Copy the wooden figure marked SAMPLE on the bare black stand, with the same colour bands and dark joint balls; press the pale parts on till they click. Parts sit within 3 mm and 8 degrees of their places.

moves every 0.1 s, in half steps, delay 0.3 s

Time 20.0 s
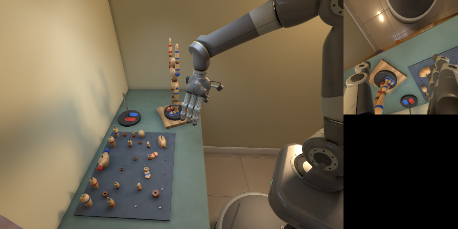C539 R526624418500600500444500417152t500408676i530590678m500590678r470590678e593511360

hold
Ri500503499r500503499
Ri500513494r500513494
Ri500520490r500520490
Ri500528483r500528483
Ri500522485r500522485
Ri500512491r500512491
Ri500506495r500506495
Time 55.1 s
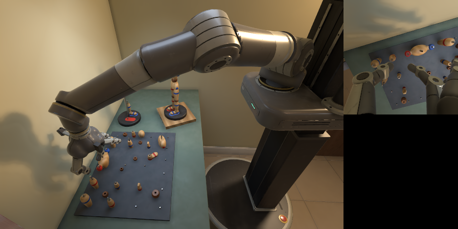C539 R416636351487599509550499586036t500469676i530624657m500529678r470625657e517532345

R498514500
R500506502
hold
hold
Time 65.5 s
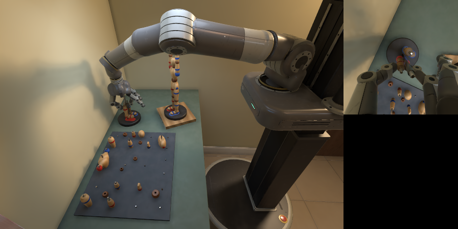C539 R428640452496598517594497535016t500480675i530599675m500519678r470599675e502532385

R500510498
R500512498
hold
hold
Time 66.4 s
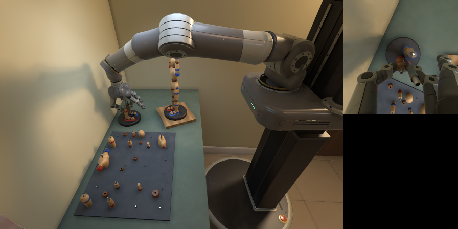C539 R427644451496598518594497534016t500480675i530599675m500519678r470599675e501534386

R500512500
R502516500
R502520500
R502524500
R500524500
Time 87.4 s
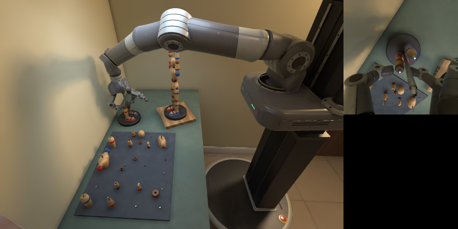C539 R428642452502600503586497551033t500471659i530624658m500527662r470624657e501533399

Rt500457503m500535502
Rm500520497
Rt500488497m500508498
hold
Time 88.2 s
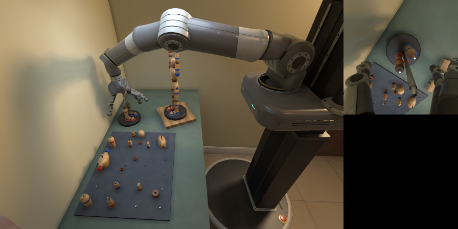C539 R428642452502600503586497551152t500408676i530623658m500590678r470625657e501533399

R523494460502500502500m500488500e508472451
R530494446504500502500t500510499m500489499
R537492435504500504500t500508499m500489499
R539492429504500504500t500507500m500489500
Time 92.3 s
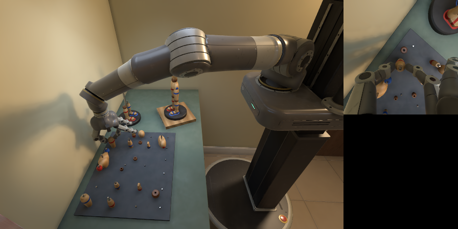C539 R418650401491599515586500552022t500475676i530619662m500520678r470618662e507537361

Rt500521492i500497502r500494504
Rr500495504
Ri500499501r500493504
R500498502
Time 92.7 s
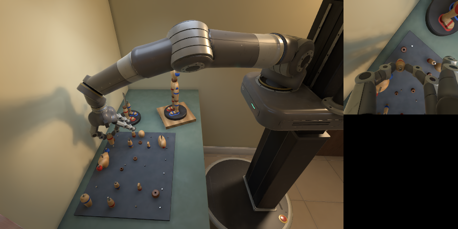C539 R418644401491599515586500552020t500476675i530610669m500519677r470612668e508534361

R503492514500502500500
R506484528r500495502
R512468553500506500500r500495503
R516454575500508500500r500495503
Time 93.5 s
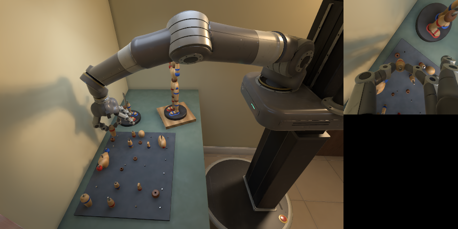C539 R420636415492598515588500547020t500476675i530608670m500519677r470599675e508526368

R519442599500510498500r500499500
R519452589500510498500r500498500
R515472567500508500500
R509494543500506500500
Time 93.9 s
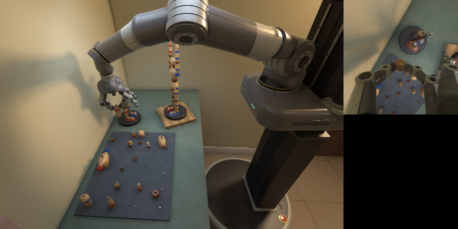C539 R425624435493599516591500541020t500476675i530608670m500519677r470597676e507520376

R504506522
R500512506
hold
hold
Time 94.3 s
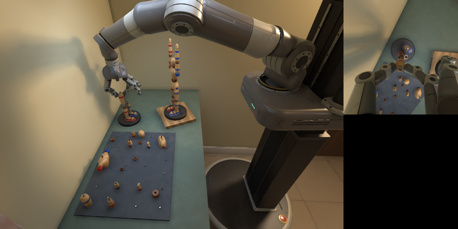C539 R428617451495599515593499536020t500476675i530608670m500519677r470594676e507518385

R500500500
hold
hold
hold
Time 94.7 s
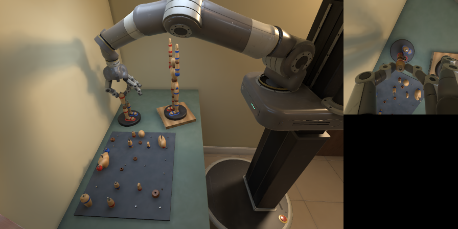C539 R428619452495599516594499535020t500476675i530608670m500519677r470594676e506519385

R500506500
R500510502
R500512502
R500512500e498510496
R500512500e498510494
R500510500
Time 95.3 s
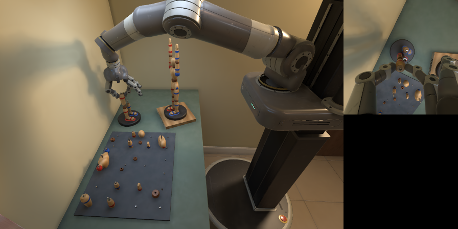C539 R428621452495599516594499535020t500476675i530608670m500519677r470594676e506520386

hold
hold
hold
R502504500
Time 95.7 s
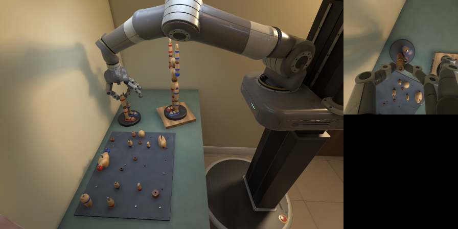C539 R428623452495599516594499535020t500476675i530608670m500519677r470594676e505521385

R502510500
R500512500
R500516500
R500520500
R502522498
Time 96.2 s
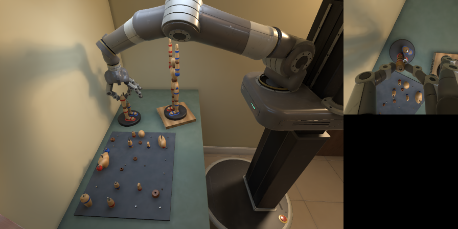C539 R428624452495599516594499535020t500476675i530608670m500520677r470594676e505521385

R502522500
R502520500t500519493m500469486
R502508500t500518494m500471488
R502496500t500516494m500473488
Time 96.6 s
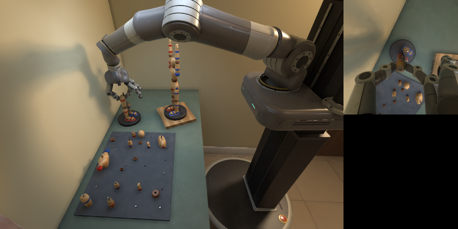C539 R428624452494599516594500535020t500476675i530608670m500520677r470594676e505522385

R500496500m500475489
R500496500t500515495m500476490
Rt500514495m500477491
Rm500478491
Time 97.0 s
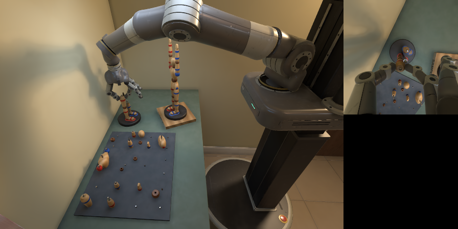C539 R428624452495599516594499535020t500476675i530608670m500520677r470594676e505521385

Rt500510497m500484494
Rt500503499m500494498
Rt500499500m500501500
Rt500498500m500502500
Rt500497500m500503500
Rt500496500m500503500
Ri500501499m500503500r500502499
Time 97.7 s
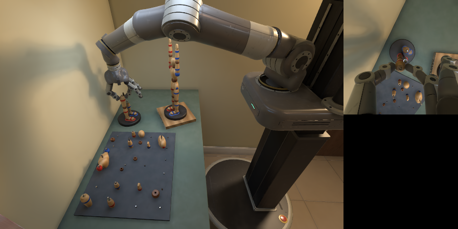C539 R428623452495599516594499535025t500474675i530608670m500522678r470594676e505521385

Rt500499500i500508494m500504500r500514493
Rt500499500i500510493r500520489
Ri500511491
Ri500509493r500514490
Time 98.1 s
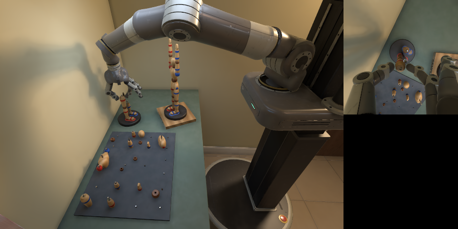C539 R428623452495599516594499535031t500471675i530610669m500525678r470598674e505521385

Ri500505496m500501500r500512491
hold
Ri500505496r500505496
Ri500503497
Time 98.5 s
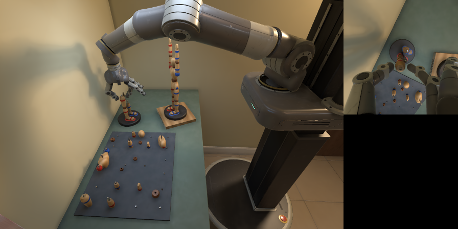C539 R428623452495599516594499535034t500470675i530619662m500527678r470619661e505521385

R500498500r500501499
R500488500i500503497
R502476500500498500500
R506464498500492500500
R510458493498482500500
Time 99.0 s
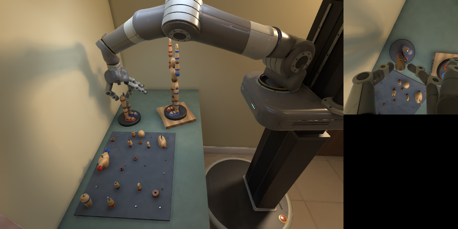C539 R428623452495599516594499535034t500470675i530621660m500528678r470624657e505521385

R517466485498468498500i500504496
R522478478498456498500
R524490476498452498500
R523496480500456498500i500503497
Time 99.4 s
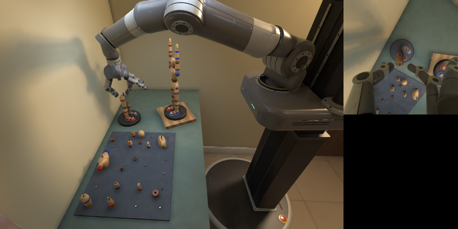C539 R429615451493599514589500545034t500470675i530622660m500528678r470625657e509513385

R517500485500468498500
R511500489498478500500
R506500496498488500500
Ri500503497
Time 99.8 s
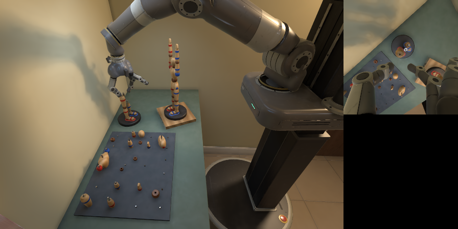C539 R434613446490599511569499572034t500470675i530621660m500528678r470625657e514504385

hold
hold
Rt500499500i500505496
R500500500t500491504m500509503
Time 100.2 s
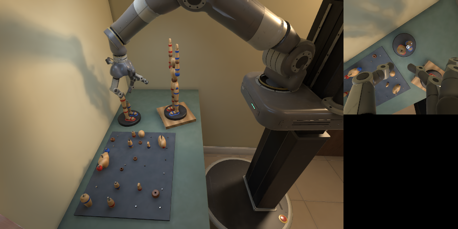C539 R435613445489599509563499577034t500470675i530621660m500528678r470625657e515502386

Rt500470507m500529505
Rt500451504m500543503
Rt500447497m500551497
Rt500464495m500536495
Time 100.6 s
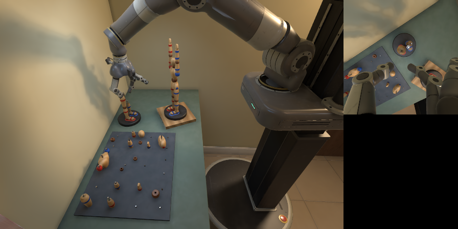C539 R435613445489599509564499577044t500466678i530624658m500533680r470625657e515503386

Rm500520495
Rt500489496
Rt500494497
R502500500t500501498m500496500
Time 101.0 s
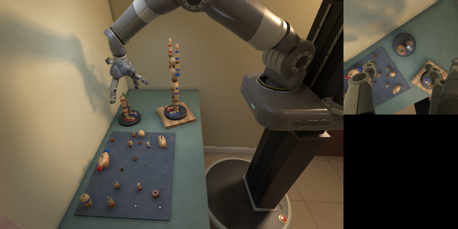C539 R435613445489599509564499577149t500413679i530625657m500586679r470625657e515503386

R506500496500492500500t500511499m500488500
R509500491500482498500m500488500
R519498485500466498500t500510499m500489499
R526500478500452498500t500508500m500489500
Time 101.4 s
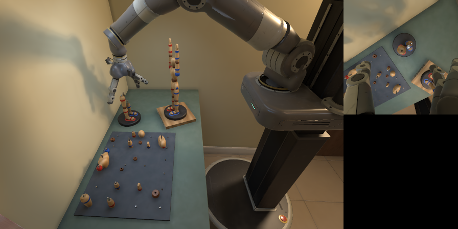C539 R436613445489599509563499578152t500410676i530625657m500587678r470625657e515502386

R534498471500444498500t500508500m500488500
R536498469498440498500t500507500m500488500
R534500469498438496500t500507500m500488500
R534500471500438496500t500507500m500488500
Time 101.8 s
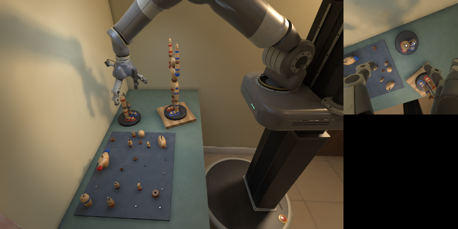C539 R440613441488599506537499593125t500423676i530625657m500571678r470625657e520495388

R536500467500438496500t500508500m500488500
R536500467500438496500t500509499m500488499
R536500469500436496500t500509500m500488494
R534500471500438496500t500510499m500488488
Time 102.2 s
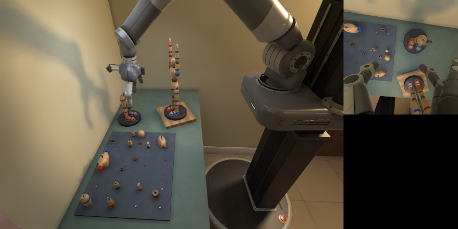C539 R447613435489599501496499600105t500430676i530625657m500558678r470625657e525489392

R532500470500438496500t500510500m500487484
R530500470500438496500t500510500m500489488
R520504472502438498500t500510499m500496494
R506512477502438498500t500512492m500497498
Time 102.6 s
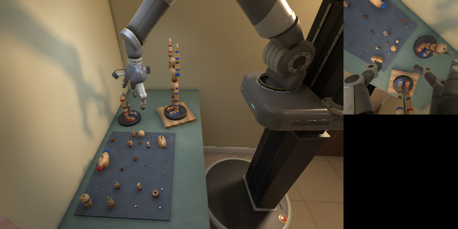C539 R456613427492600496444499583075t500441676i530625657m500539669r470625657e531482397

R487518483502438498500t500512488m500497500
R473524490502438498500t500512484m500497500
R465528493502438498500t500512488
R463528493502440500500t500507496i500499500m500497499
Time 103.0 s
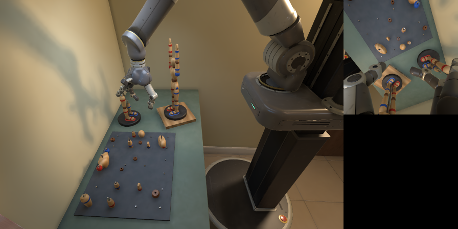C539 R459615421496600495411499546054t500454672i530625657m500532660r470625657e532482400

R463528493502440500500t500502504i500496503m500490496r500496504e469534508
R463526491502438500500t500496502i500501500m500500499r500500499
R463528491504438502500t500499498m500503501r500501499
R463528493502438502500t500501496m500505502
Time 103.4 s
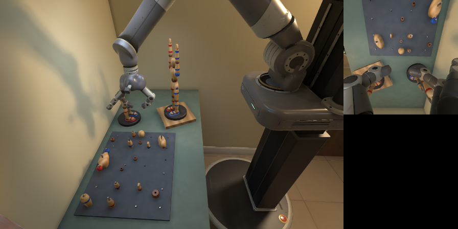C539 R452621419500600495400500500038t500467659i530624658m500528660r470624657e524490403

R463528493502440502500t500502498
R463528493502440504500t500503499
R463526493502438504500
R463526493502438504500
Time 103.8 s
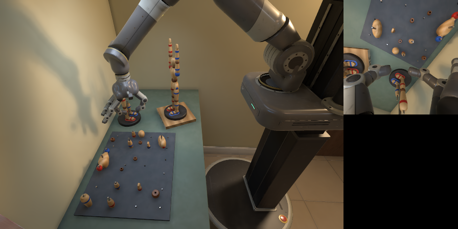C539 R445627418501600497409500458039t500466659i530624657m500528660r470625657e519495405

R463528493502438504500
R463528493502438504500
R463526493500440504500
R465526493500440504500
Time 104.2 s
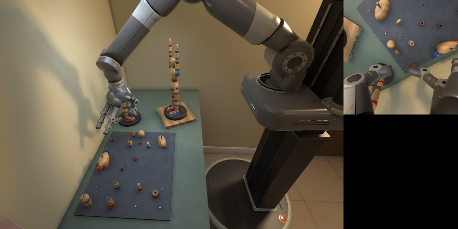C539 R435634416500600499444500417037t500468658i530625657m500529660r470625656e513505409

R465528493500438504500
R463528493500438504500
R464528495500438504500
R463528493500438504500
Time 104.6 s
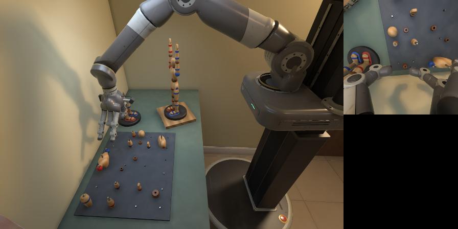C539 R427640414498600500489499401037t500468658i530625657m500529660r470625656e508514413

R465530493498442504500
R469530494498448504500
R478532498500462504500
R484532497500474502500
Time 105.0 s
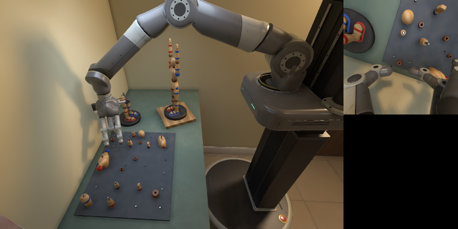C539 R419646412497600498536500407037t500468658i530625657m500529660r470625656e504526416

R492526497500486502500
R498516498
R502506500
hold
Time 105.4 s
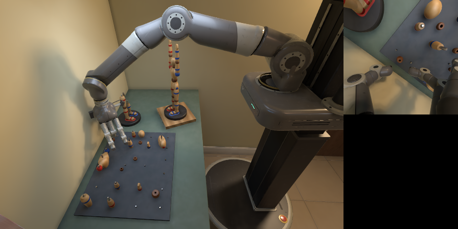C539 R415653411497600497560500420037t500468658i530625657m500529660r470625656e502534417

hold
R498510500
R498522500
R498532500
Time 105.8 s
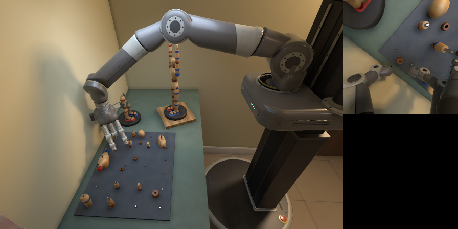C539 R415654411496600497560500420037t500468658i530625657m500529660r470625656e502534417

R500536500
R500536500
R500530500t500504500m500496500
R500522500t500505500m500495500
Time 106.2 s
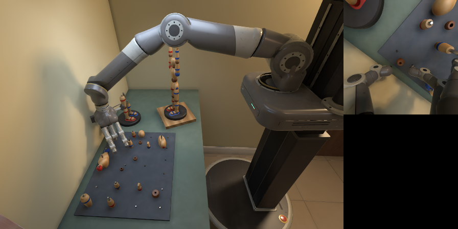C539 R414660411496600497560500420037t500468658i530625657m500529660r470625656e501540416

R500512500
R500506500t500504500m500495500
Rm500495500
Rt500503500m500495500
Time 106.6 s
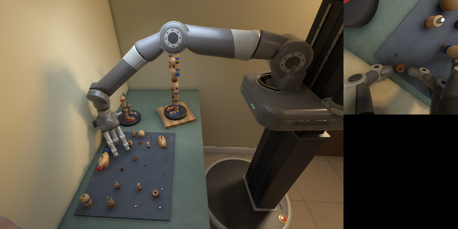C539 R414666411496600497560500420030t500472658i530625657m500525660r470625656e500544416

Rt500503500m500495500
Rt500504500m500495500
Rt500504499m500495500
Rt500504499m500499500
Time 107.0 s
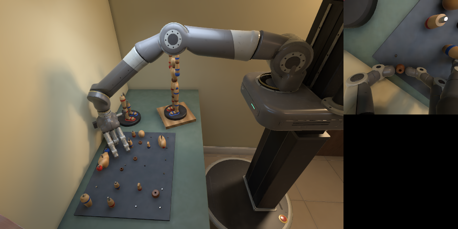C539 R414666411496600497560500420021t500475658i530625657m500520660r470625656e500544416

Rt500501499i500499501m500498499r500499501
Rt500502498i500495505m500495497r500494505
R500498500t500503498i500493506m500492496r500493506
R500494500i500493506r500493506
